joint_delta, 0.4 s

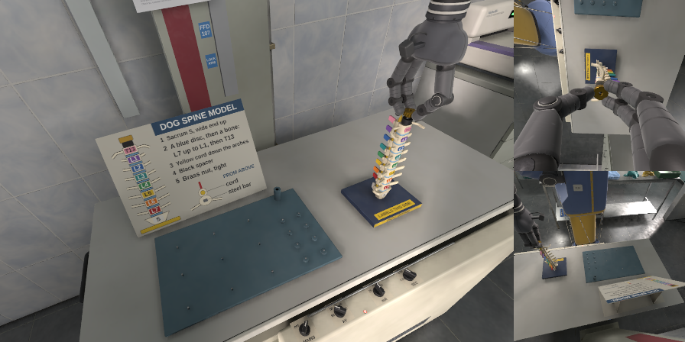R joints 145 52 -127 126 -80 30 161, 584 -334 309, 0 0 -100, 100 -9 0, 13, tips 0 -19 176, 15 17 177, -15 15 177. Torso joints 654. Base. Camera 264 183 616, 69 -27 -67, -44 -89 -9

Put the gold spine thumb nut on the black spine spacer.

R497498500496500500483504t500497500i500503500m500503500
